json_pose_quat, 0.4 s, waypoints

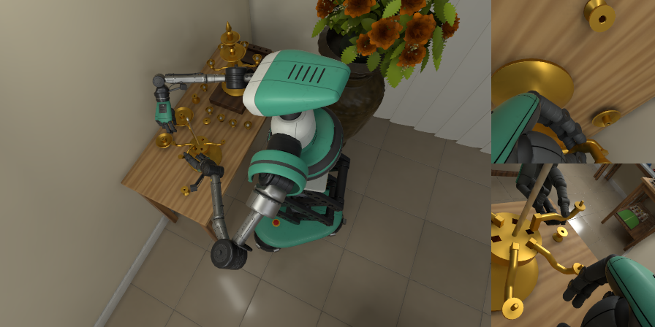R 604 -27 882, -3 1 -100, -24 97 1, 25, tips 15 27 125, 23 67 126, 7 66 126, -10 40 66, -21 40 59. L 492 103 877, 90 -43 0, 6 13 99, 5, tips 14 -37 125, 23 -56 125, 7 -57 126, -10 -43 56, -22 -42 51. Base. Camera -24 602 2022, 20 -41 -89, -96 -27 -9
{"right": {"position": [0.604, -0.027, 0.882], "rotation": [0.015, 0.119, -0.993, -0.005], "gripper": 0.025, "thumb": [0.015, 0.027, 0.125], "index": [0.023, 0.067, 0.126], "middle": [0.007, 0.066, 0.126], "ring": [-0.010, 0.040, 0.066], "little": [-0.021, 0.040, 0.059]}, "left": {"position": [0.492, 0.103, 0.877], "rotation": [0.625, 0.570, 0.416, 0.334], "gripper": 0.005, "thumb": [0.014, -0.037, 0.125], "index": [0.023, -0.056, 0.125], "middle": [0.007, -0.057, 0.126], "ring": [-0.010, -0.043, 0.056], "little": [-0.022, -0.042, 0.051]}, "base": [0.000, 0.000, 0.000]}

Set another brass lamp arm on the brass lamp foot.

{"right": {"gripper": 0.026, "middle": [0.007, 0.067, 0.126], "ring": [-0.010, 0.041, 0.065], "little": [-0.022, 0.040, 0.059]}, "left": {"position": [0.489, 0.103, 0.871], "rotation": [0.612, 0.557, 0.461, 0.321], "gripper": 0.000, "thumb": [0.015, -0.059, 0.117], "index": [0.021, -0.046, 0.121], "middle": [0.005, -0.046, 0.120], "little": [-0.021, -0.041, 0.051]}, "base": [0.000, 0.000, 0.001]}
